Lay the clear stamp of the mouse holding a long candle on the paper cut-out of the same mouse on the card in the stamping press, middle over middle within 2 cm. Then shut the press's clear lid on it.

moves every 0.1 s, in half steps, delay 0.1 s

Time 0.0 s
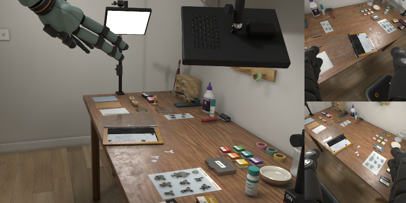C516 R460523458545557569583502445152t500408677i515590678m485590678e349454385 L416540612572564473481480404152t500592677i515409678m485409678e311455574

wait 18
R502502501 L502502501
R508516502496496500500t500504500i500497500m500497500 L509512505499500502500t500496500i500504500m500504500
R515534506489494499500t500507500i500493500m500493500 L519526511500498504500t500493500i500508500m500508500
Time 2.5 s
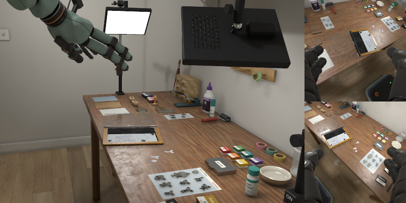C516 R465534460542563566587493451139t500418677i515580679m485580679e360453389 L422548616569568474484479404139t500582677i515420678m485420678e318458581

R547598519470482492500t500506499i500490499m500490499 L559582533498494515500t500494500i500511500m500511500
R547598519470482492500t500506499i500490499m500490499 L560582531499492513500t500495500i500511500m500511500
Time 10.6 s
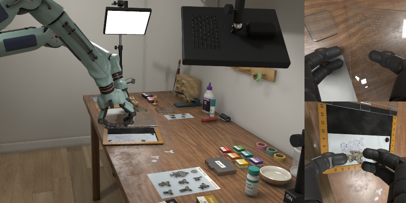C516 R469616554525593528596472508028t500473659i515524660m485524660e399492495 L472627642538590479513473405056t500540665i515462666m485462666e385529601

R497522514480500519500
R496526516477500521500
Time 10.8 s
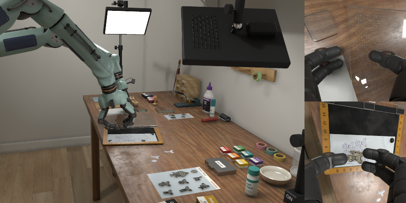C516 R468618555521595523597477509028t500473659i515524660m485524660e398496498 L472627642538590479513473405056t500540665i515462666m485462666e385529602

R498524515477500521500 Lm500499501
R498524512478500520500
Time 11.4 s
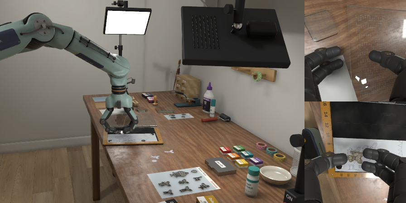C516 R467625559501600501599499512028t500473659i515524660m485524660e404519506 L472627642538590480513473405055t500540665i515462666m485462666e385529601

R498522503
R500512500
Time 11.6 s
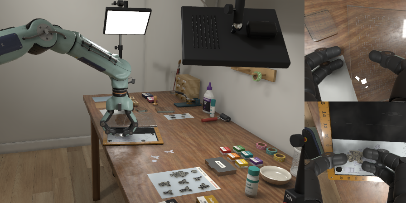C516 R467629559500600500599500512028t500473659i515524660m485524660e405523507 L472627642538590480513473405056t500540665i515462666m485462666e385529601

hold
hold
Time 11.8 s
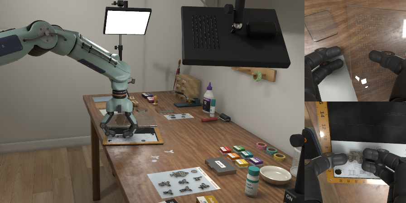C516 R467630559500600500599500512028t500473658i515524661m485524660e405523507 L472627642538590480513473405056t500540665i515462666m485462666e385529601

Rt500503498 L499502497
R500500500t500501500i500499500m500499500 L501502494m500497501
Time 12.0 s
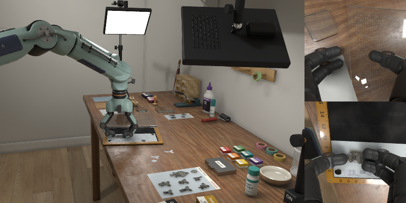C516 R467630559500600500599500512028t500473658i515524661m485524660e405523507 L472627642538590480513473405056t500540665i515462666m485462666e385529601

R500498500t500499500i500501500m500501500 L501502489
R500496500 L502502488
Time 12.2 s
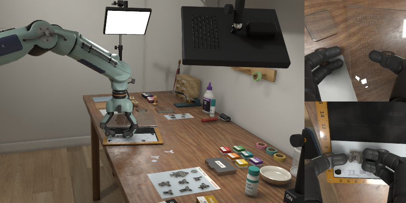C516 R467630559500600500599500512029t500473658i515524661m485524660e405523507 L472627642538590480513473405056t500540665i515462666m485461666e385528601

R500492500t500498500i500502500m500502500 L502502485
R500486500t500497500i500505500m500504500 L503502483498500499500
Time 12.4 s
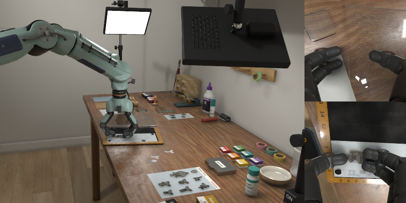C516 R467630559500600500599500512029t500472658i515524661m485525660e405523507 L472626641538590480513473405057t500540665i515462666m485460666e385527601

R498478499t500494500i500508500m500507500 L502502485m500500501
R499470497501500498500t500494500i500508499m500507499 L502504488
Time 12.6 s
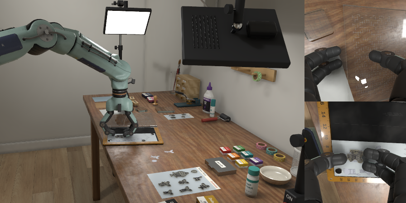C516 R467628559500600500599500512034t500471658i515527661m485527660e405521507 L472626639538590480513473405058t500540665i515462666m485458666e385525600

R496466495504500497500 Lm500503501
R493466492507500495500m500503500 Lm500505501
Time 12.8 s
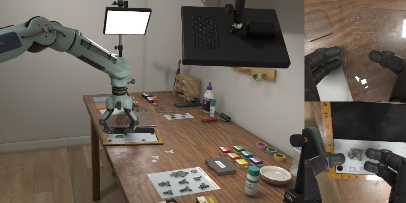C516 R466625559500600500599500512041t500467658i515531661m485531660e404520507 L472626639538590480513473404058t500540665i515462666m485457666e385525600

R493472492509500491500i500501500
R491476491511500488500 L502504492m500507500
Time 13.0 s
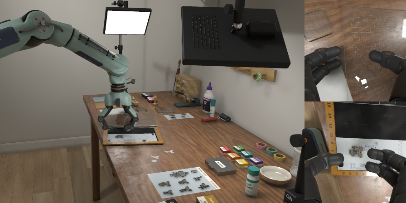C516 R466622559502600503599498512045t500465658i515533660m485533660e402514506 L472626639538590480513474404058t500540665i515462666m485457666e385525600

R490480490511500488500
R490482490510500490500 L502500492m500508500
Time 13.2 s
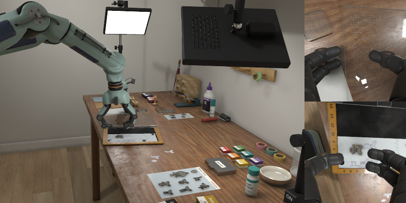C516 R465619558506600507599493512046t500465658i515533660m485533660e400507504 L472626639538590480513474404058t500540665i515462666m485457667e385525600

R493486492508500493500 L502496492m500509499
R495488493507500495500 L502492492m500510499
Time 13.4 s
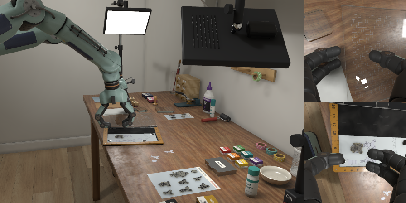C516 R464617557510599511599489511046t500465658i515534660m485533660e397502503 L472626639538590480513474404058t500540665i515462666m485457667e385524600

R497490494506500494500 L504482493494500499500m500511498
R497492494505500496500 L503474495492500498500m500512498
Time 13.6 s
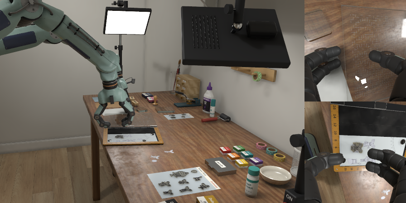C516 R464616556512598515598486511046t500465658i515534660m485533660e396497501 L472625639538590479513473405058t500540665i515462666m485457668e385524600

L503480495m500512497
L503492495497500498500m500512497
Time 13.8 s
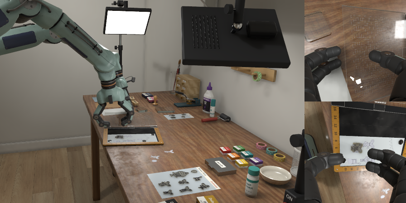C516 R463615556514598516598484511046t500465658i515534660m485533660e396496500 L472623639538590478513471405058t500540665i515462666m485458668e385524601

Lm500512496
hold
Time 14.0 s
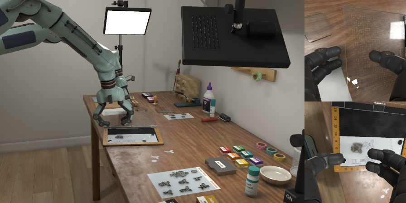C516 R463615556514598516598484511046t500465658i515534660m485533660e396496500 L472622638539589477512470405057t500540665i515462666m485460667e384524601

L501496494
hold
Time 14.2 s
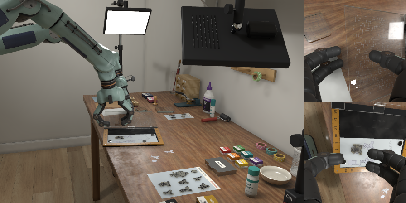C516 R463615556514598516598484511046t500465658i515534660m485533660e396496500 L472622639539589477512470405055t500540665i515462666m485463666e384524601

hold
Lm500507498
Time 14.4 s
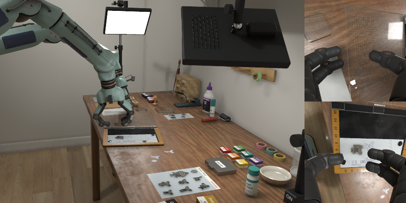C516 R463615556514598516598484511046t500465658i515534660m485533660e396496500 L472622638539589477512470405055t500540665i515462666m485463666e384524601

R499492490t500496505i500504505m500504505 L504486493494500499500
R498476476t500492510i500506509m500503507 L504464493487500499500m500506498
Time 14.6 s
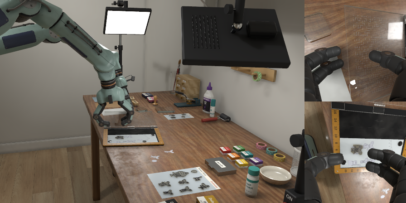C516 R463615555514598516598485511046t500465658i515534660m485534660e396496500 L472622638539589476512470406055t500540665i515462666m485463666e384524601

R497460457t500489514i500510514m500509513 L503440490480498498500
R494452437t500489513i500511513m500510513 L503424486475498495500
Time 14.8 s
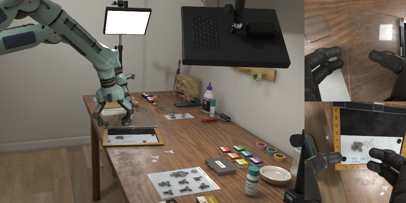C516 R463612552514598516598484511056t500460665i515539666m485537666e395494499 L472618638539588472512465407056t500540665i515462666m485463666e384524602

R492452420500504500500t500489509i500510509m500509509 L505414480472498493500m500506498
R491458413500512500500t500489505i500511505m500511505e476440457 L505408475470498492500
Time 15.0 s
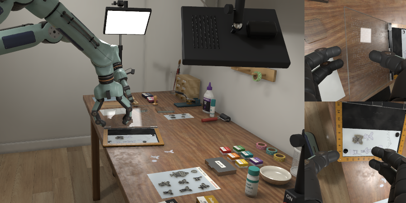C516 R462607545514598516598484511071t500452674i515546675m485545675e395488494 L472610637541584465512456411055t500540665i515462666m485463665e382524603

R491468406499518497500t500489501i500511501m500513502e474446460 L506404464469498494500m500504499
R489474400499520497500t500489499i500512500m500514501e478448458 L505406455472500496500
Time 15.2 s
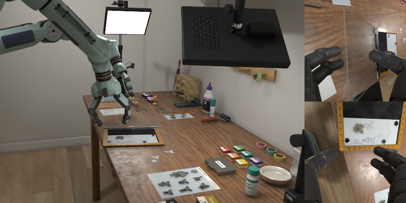C516 R462603536515598516599484505083t500445677i515552678m485550677e393481489 L473600634543579456512447416055t500540665i515462666m485465665e381524604

R489476397498520499500t500489499i500512500m500513500e481450453 L507414447476500498500m500502500
R490478396500520500500t500489500i500512500m500512500e483456452 L507424438480502498500
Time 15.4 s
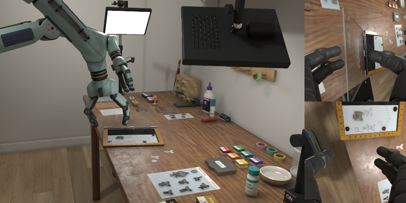C516 R461600525518597515598482498098t500439677i515559678m485559678e390475484 L473590629544574449511439421055t500540665i515462666m485465665e380521604

R490478398500518500500t500488500i500512500m500512500 L507440430m500500501
R491478401499518497500t500489500i500512500m500512500 L506456423502502501500
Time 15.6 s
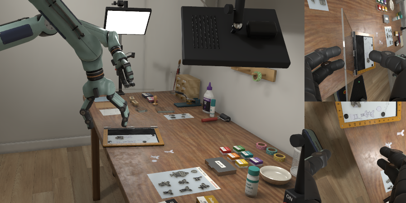C516 R460598514519597514598482491111t500432677i515566678m485566678e389470479 L474582622545570445511435425054t500540665i515462666m485466664e379516603

R490478403499518497500t500489500i500512500m500512500 L505470418512500502500m500498501
R490480403498518499500t500488500i500511500m500512500 L505482413523500504500m500498501
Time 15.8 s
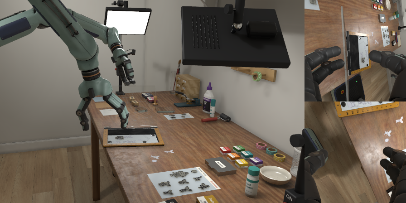C516 R459596504521597513597481485126t500425677i515574678m485573678e387466473 L475578614544572446511436424055t500540665i515462666m485465665e378507600

R491480401498518499500t500488500i500511500m500511500 L506492412531500506500m500498501
R491478401499518497500t500489500i500511500m500507501 L507502410536502506500m500498501
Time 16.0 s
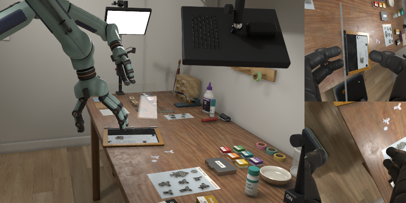C516 R458594493522597512596481479141t500418677i515581678m485581678e386462467 L476577605543577453512443418055t500540665i515462666m485463666e376496593

R490478398501518498500t500495501i500508500m500508500 L506510412538502505500
R490478398500518500500t500498501m500505500 L505516413538500505500m500499500
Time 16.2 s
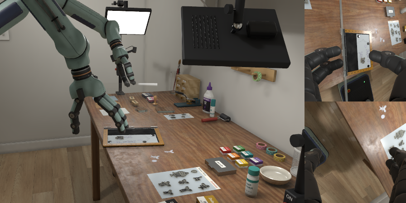C516 R457591483524596511594480472152t500410677i515588678m485586678e384459461 L476578596541583463512455412056t500540665i515462666m485462666e376487585

R491478397498518499500t500498500 L505522418538500505500
R490478398499520497500 L505532425538500505500
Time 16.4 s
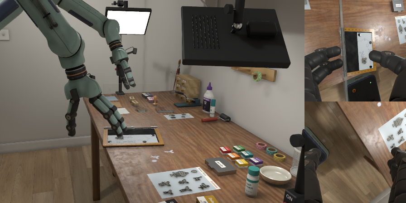C516 R456589472525596509592480466152t500410677i515591678m485590678e382456455 L477580587539588475513467406056t500540665i515462666m485462666e376480576

R489480400499520497500 L503540433540500506500
R492480404498518499500 L505538434539500508500e531488396
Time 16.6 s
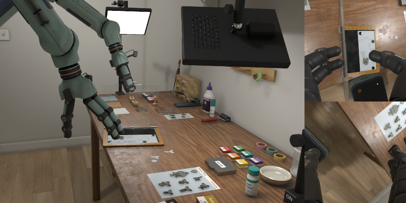C516 R455587461526596508589479459152t500408677i515591678m485591678e380453449 L477584580537592487513481403056t500540665i515462666m485462666e378476566

R492482411498516499500 L508534436538500510500e532498394
R494484425498514499500 L508536436538500510500e537512385
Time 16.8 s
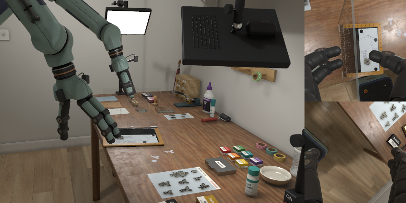C516 R454584449528596506585478453152t500408677i515591678m485591678e377450441 L478589572534594503513498401057t500541665i515462666m485462666e383475550

R495488440498510499500 L509542434540500511500e540524367
R497490457498508499500 L508548431540500511500
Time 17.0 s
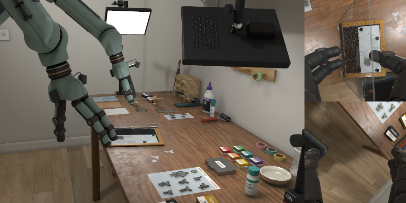C516 R454583444528596505584478450152t500408677i515591678m485591678e376450439 L479592567531594512513508401057t500541665i515462666m485462666e385476544

R498492471 L510554432538498510500t500499499
L508560436536498509500
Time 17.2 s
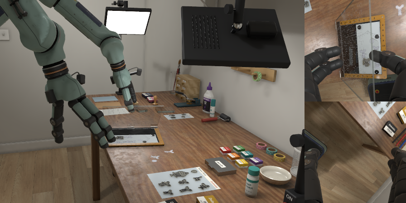C516 R454582440529596504582478448152t500408677i515591678m485591678e375449436 L480597560527593525512523403057t500541665i515462666m485462666e389479530

R499500497500502500500 L507564442533498507500t500498499
L504570452527498506500
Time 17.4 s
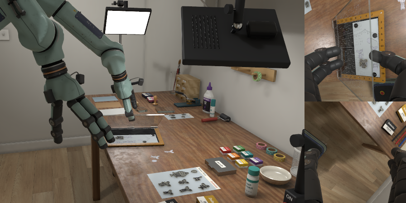C516 R454582439529596504582478448152t500408677i515591678m485591678e374449436 L481603554524590537512535407057t500541664i515462666m485462666e393487514

L504570461519498506500
L502564471511500504500
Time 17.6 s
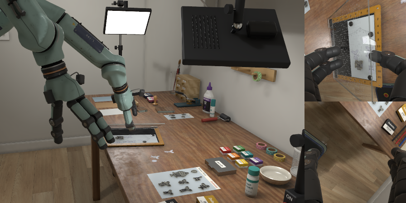C516 R454582438529596504582478447152t500408677i515591678m485591678e374449436 L481611549522587545512543411056t500540664i515462666m485462666e396496502

L503556479506500501500t500499500
L501546482
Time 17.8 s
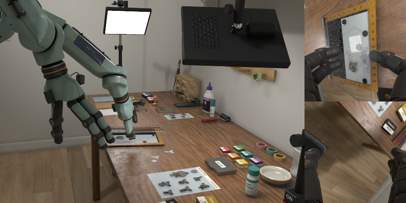C516 R454582439529596504582478447152t500408677i515591678m485591678e374449436 L482617547520585548512547412056t500540664i515462666m485462666e398504496

L501536482
L502526485
